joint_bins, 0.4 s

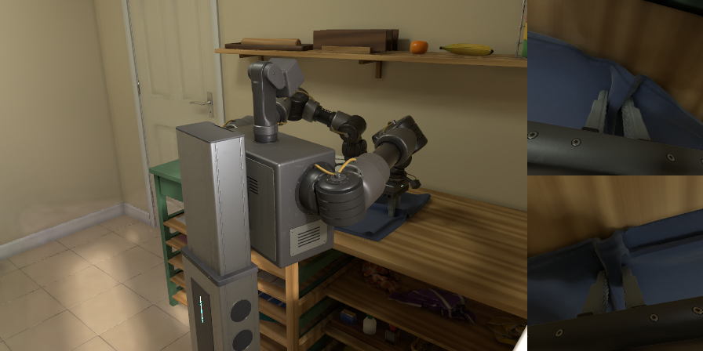R joints 101 -15 -123 52 -67 30 58, 603 26 17, 0 0 -100, -98 -21 0, 20. L joints 105 20 -119 90 -66 14 81, 568 191 17, 0 -1 -100, 98 21 0, 22. Torso joints 618. Base. Camera -599 -950 704, 52 78 -34, 82 -57 -4

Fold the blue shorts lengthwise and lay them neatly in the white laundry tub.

128 128 128 129 128 127 128 38 128 128 128 128 128 127 128 37 128 128 128 128
